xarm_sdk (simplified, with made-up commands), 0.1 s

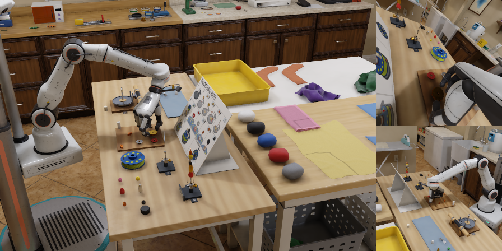R 481 -306 21, 2 -5 -100, -91 -42 0, 30, tips 23 31 157, 23 102 158, 9 62 105, -14 58 94, -30 55 85. Base. Camera -260 -1877 999, 45 75 -48, 85 -52 -2
arm.set_servo_cartesian([481.3, -306.4, 20.7, 179.7, -2.9, -65.4])
arm.set_gripper_position(185)
arm.move_thumb(23.2, 30.8, 156.8)
arm.move_index(23.4, 101.6, 158.1)
arm.move_middle(8.8, 61.9, 105.2)
arm.move_ring(-13.9, 57.6, 93.6)
arm.move_little(-30.1, 55.1, 84.8)
base.move(0.0, 0.0, 0.0)

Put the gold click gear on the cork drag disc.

arm.set_servo_cartesian([481.0, -306.9, 13.6, 179.8, -3.0, -65.3])
arm.move_index(23.4, 101.8, 158.1)
arm.move_middle(8.8, 61.4, 104.9)
arm.move_ring(-13.9, 57.6, 93.8)
arm.move_little(-29.7, 55.2, 84.8)
base.move(-0.1, 0.0, 0.0)
